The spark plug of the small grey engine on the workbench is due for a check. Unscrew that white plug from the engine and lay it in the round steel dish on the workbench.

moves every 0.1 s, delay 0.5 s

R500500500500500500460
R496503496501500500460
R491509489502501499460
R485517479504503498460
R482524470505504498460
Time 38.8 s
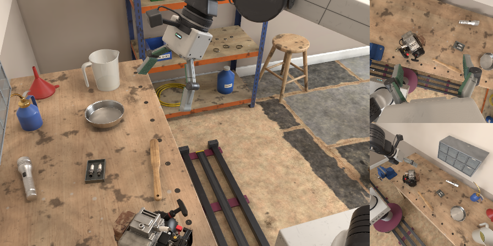C541 R486608400457588478436487576126e622574351

R483530462505506500460
R486535457505508503460
R493539455505509506472
R500542455506510509500
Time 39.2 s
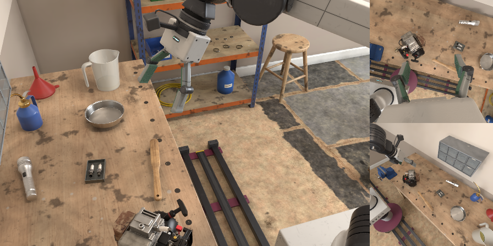C541 R484610397457588481437486576087e622574351

R508543457506509512500
R516543459506508514500
R523543462507506515500
R527542465508504516500
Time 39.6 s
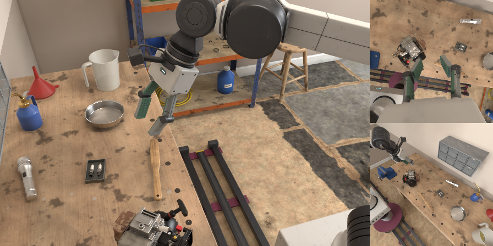C541 R478622384455589490444480580030e628575351

R528540470510501516500
R526536475513498515500
R522532480516495513500
R518527483518494510500
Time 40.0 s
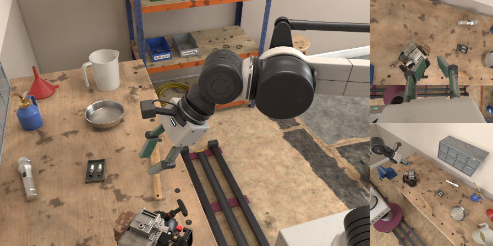C541 R483637370441581502456466583030e646579353

R514523486519494507500
R511520488520494505500
R509520490521495503500
R508519490521496503500
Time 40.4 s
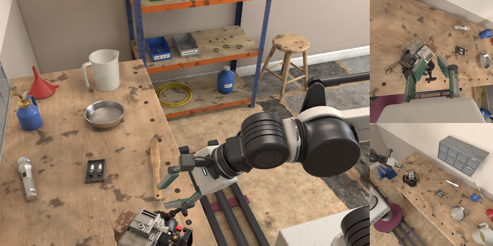C541 R491649360428568512463447577030e662586360

R506518491520497502500
R505517492519499502500
R504514493516501501500
R503512494512502500500
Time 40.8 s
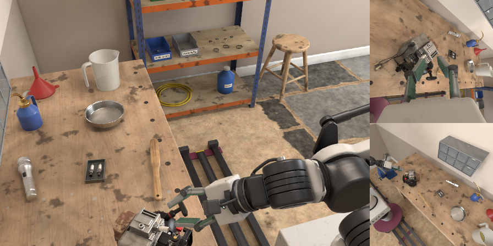C541 R496657356422558522463428559030e664588368

R502507496508502500500
R501504498
hold
hold
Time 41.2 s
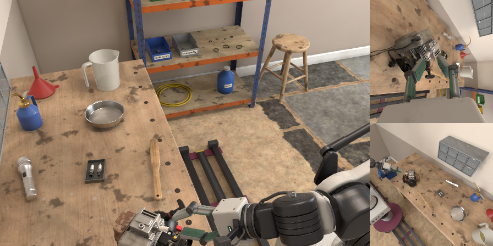C541 R498663353420550533464416541030e657585374

R499501500500500500490
R493505503499501500500
R486510507497501501500
R480513509496502502500
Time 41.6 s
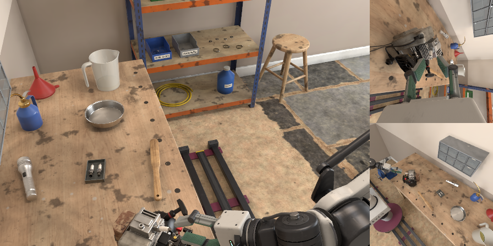C541 R498665352420547537465413535030e652583375

R479514510496502502500
R481512509496502502500
R484510508497502501500
R489507506
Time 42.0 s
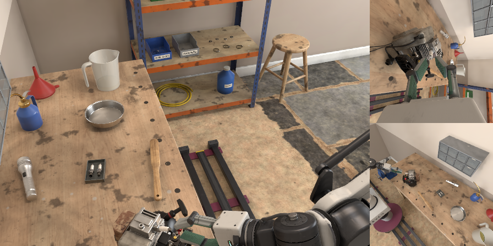C541 R496666353420547537466413536020e649582373

R492504504499501500500
R496502502499501500500
hold
hold
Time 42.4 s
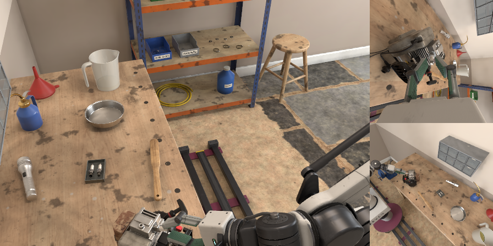C541 R490670356420547537469414541020e640578367

hold
R500500500500500500480
hold
hold
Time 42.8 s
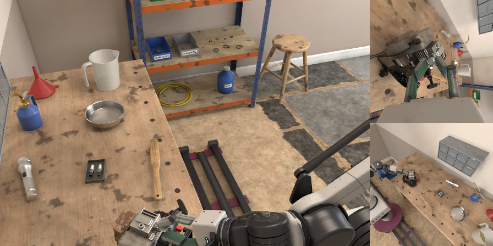C541 R488672357420548537469415543020e637577365

hold
hold
hold
R500500500510494495500
R500500500528483487500
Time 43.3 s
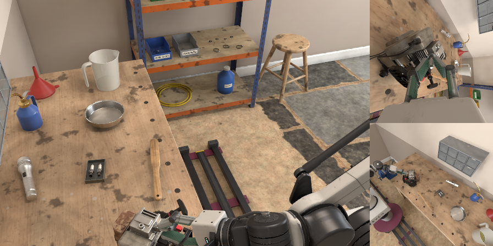C541 R488672357420548537469415543011e637577365

R500500500544474479500
R500500500553468475500
R500500500555467474500
R500500500556466474500
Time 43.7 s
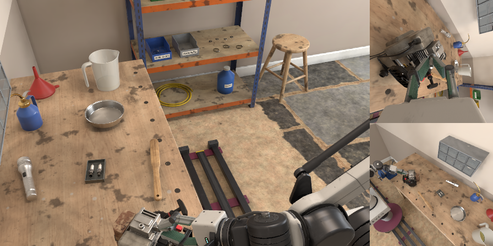C541 R488672357420548537469415542010e637577365

R500500500556466473500
R500500500557466473500
R500500500557467473500
R500499500557467474500
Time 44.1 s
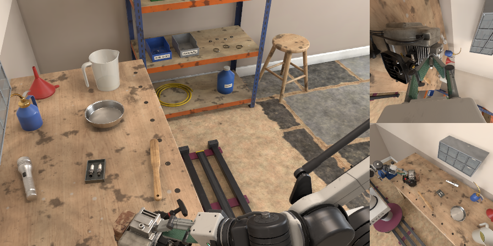C541 R488672357420547537445418487010e637577365

R500499500556467474500
R500499500556466473500
R500499500557466473500
R500499500557466473500
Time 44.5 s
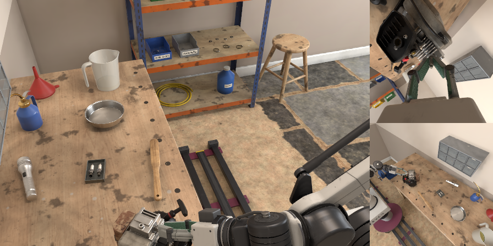C541 R488672357420548537445468423010e638577365

R500500499557466474500
R500500499556466474500
R500500499556466474500
R500500499556466474500
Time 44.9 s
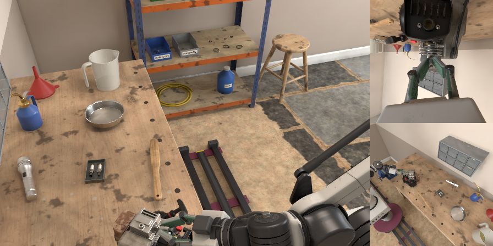C541 R488672357420548537481539410010e638577365

R500500499556466474500
R500499499557467473500
R500499499557467473500
R501499499557466473500
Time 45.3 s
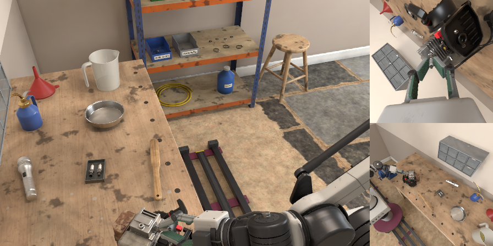C541 R488672357420547537530585456010e638577365

R501499499556466474500
R501499499556466474500
R501499499556466474500
R501499499556466473500
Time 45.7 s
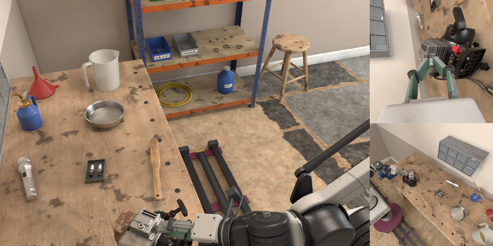C541 R488672357420547538559575531010e638577365

R502499499556466473500
R502499499556466474500
R502499499547472479500
R502499499529483487500
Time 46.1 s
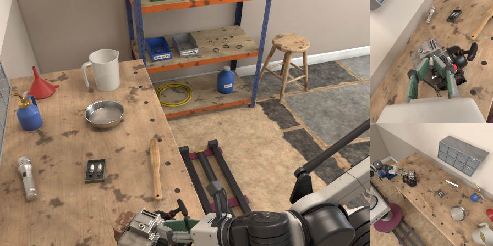C541 R488671357420547537549516585010e638577365

hold
R501499499503498498500
hold
hold
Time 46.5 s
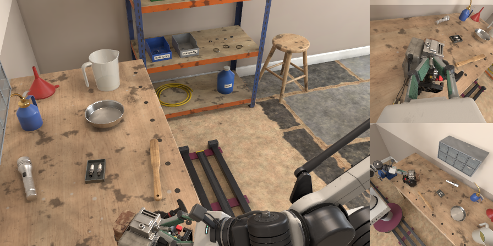C541 R488671357420548537508447584010e638577365

hold
R501499499481511509514
R501499499463522518510
R501500500448531525500
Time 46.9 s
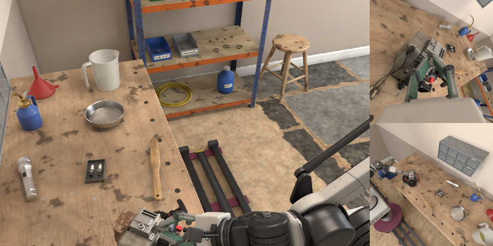C541 R488671357420548537494433574010e638577365

R500501501444533526500
R499501501443534527500
R499500500443534527500
R499500500444534527500
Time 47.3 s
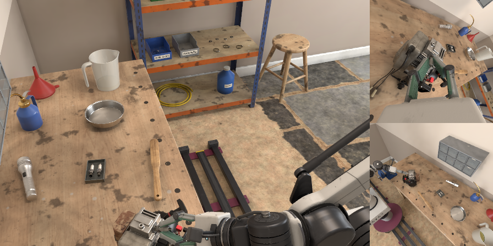C541 R488671357420548537501440580016e638577365

R500500500444533526500
R500500500444533526500
R500500500443533526500
R500500500443534527500
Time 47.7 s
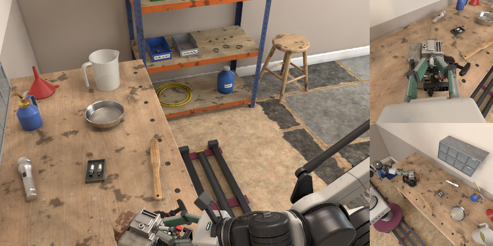C541 R488671357420547537545506589020e638577365

R500500500443534527500
R500500500444534527500
R500500500444533526500
R500500500443533526500
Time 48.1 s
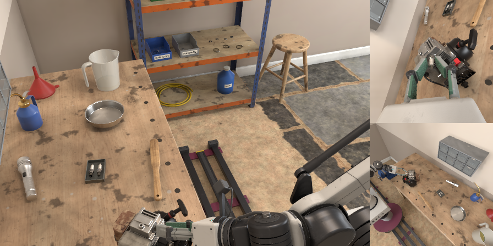C541 R488671357420547537560569541020e638577365

R500500500443533526500
R500500500443534527500
R500500500444534527500
R500500500444534527500
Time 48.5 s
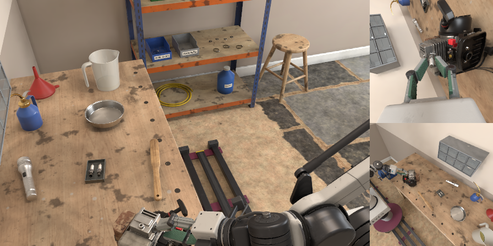C541 R488671357420547538535587466020e638577365

R500500500443533526500
R500500500443533526500
R500500500443533527500
R500500500444534527500
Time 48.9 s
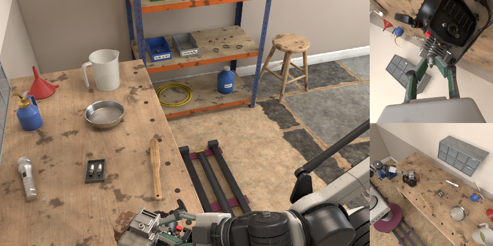C541 R488671357420547537488548413020e638577365

R500500500444534527500
R500500500444533526500
R500500500443533527500
R500500500443533527500
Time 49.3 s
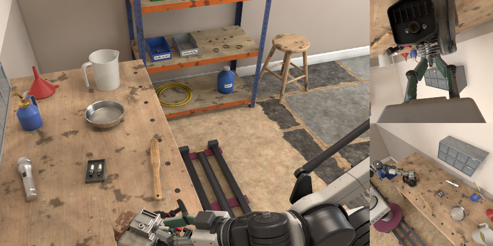C541 R488671357420548537448478418020e638577365

R500500500446532525500
R500500500462523518500
hold
hold
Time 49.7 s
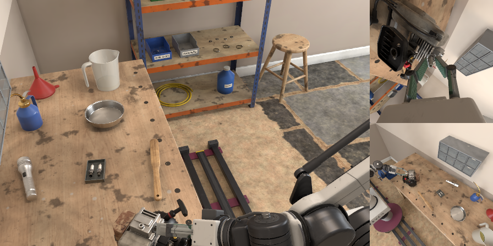C541 R488671357420547537442422476020e638577365

hold
hold
R500500500500500500480
hold
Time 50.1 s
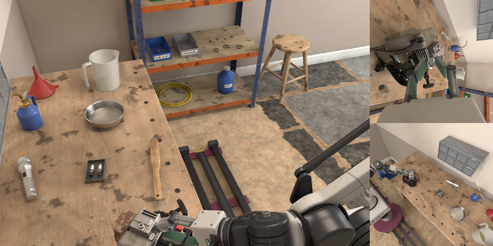C541 R488671357420547537468414540020e638577365

hold
hold
hold
hold
R500500500503498499500
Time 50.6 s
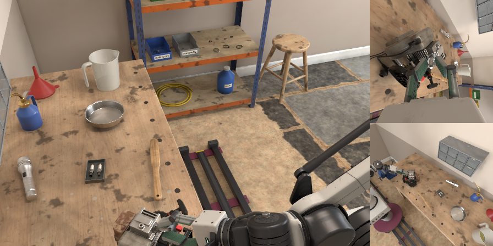C541 R488671357420547538469415542018e638577365

R500500500518489491500
R500500500536478483500
R500500500550470476500
R500500500555467474500
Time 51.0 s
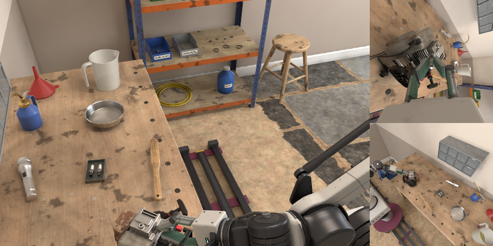C541 R488672357420547537469415542010e638577365

R500500500556467474500
R500499500556467474500
R500499500556467473500
R500499500557466473500
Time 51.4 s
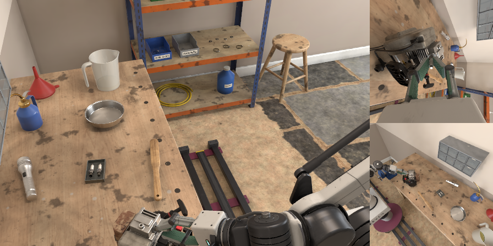C541 R488672357420547537455412515010e638577365

R500499500557466473500
R500499500557466474500
R500499500556466474500
R500499500556466474500
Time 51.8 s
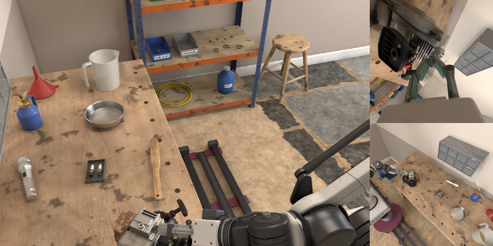C541 R488672357420547537440444443010e638577365

R499499500557466474500
R499499499557466474500
R499499499557467474500
R499499499556467474500
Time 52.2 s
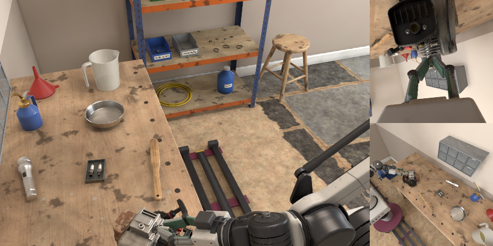C541 R488672357420548537464513407010e638577365

R500499499556466474500
R500499499557466473500
R500499499557466474500
R500499499557466474500
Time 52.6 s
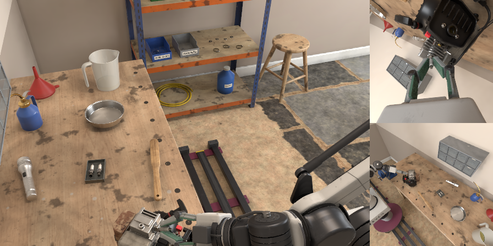C541 R488672357420548537512573433010e638577365

R500499499556466474500
R501499499556466473500
R501500498556466474500
R501499498557466474500
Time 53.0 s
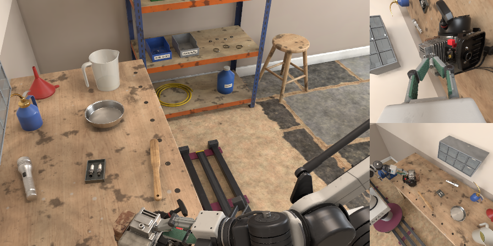C541 R488671357420548537552585502010e638577365

R501499499557466474500
R502499499557466473500
R502499499556466473500
R502499499553468475500
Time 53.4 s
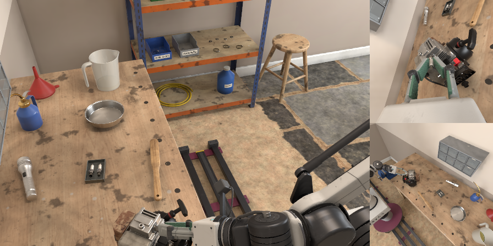C541 R488671357420548537558542570010e638577365

R502499499538478482500
R502499499520488491500
hold
hold
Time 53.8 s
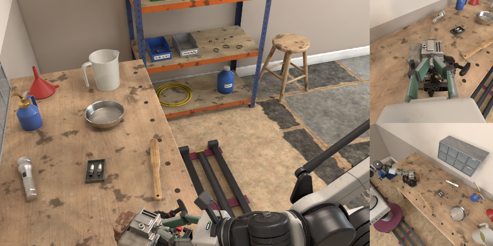C541 R488671357420547537525470592010e638577365

hold
R500500500500500500500
hold
hold
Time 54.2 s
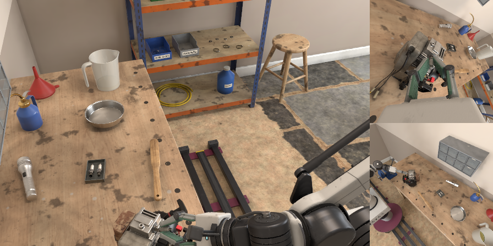C541 R488671357420548537495433574010e638577365

hold
R501500500481511509515
R501500500463522518510
R501500500448531525500
R500500500444533526500
R499500500444533526500
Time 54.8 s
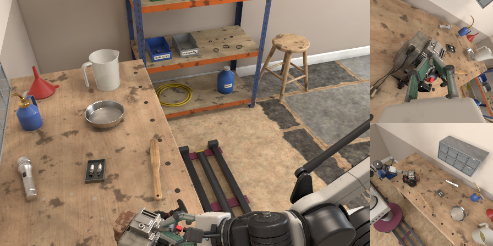C541 R488671357420548537494432574010e638577365

R500500500444533526500
R499500500444534527500
R500500500443534527500
R500500500443534527500
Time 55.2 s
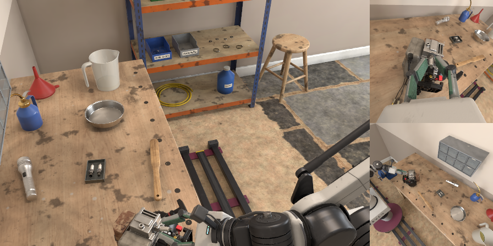C541 R488671357420547537530478593020e638577365

R500500500443533526500
R500500500443533526500
R500500500444533526500
R500500500444534526500
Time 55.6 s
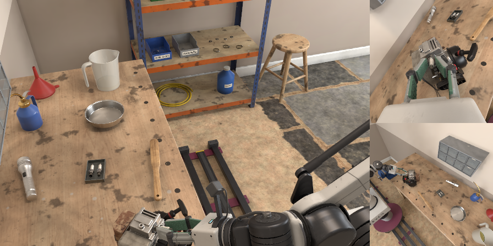C541 R488671357420547537559549565020e638577365

R500500500444534527500
R500500500443534527500
R500500500443534527500
R500500500443533526500
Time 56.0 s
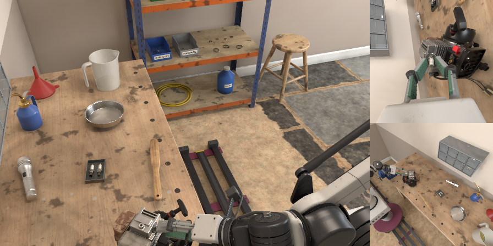C541 R488671357420547537549587494020e638577365

R500500500443533526500
R500500500444533527500
R500500500444534527500
R500500500444534527500
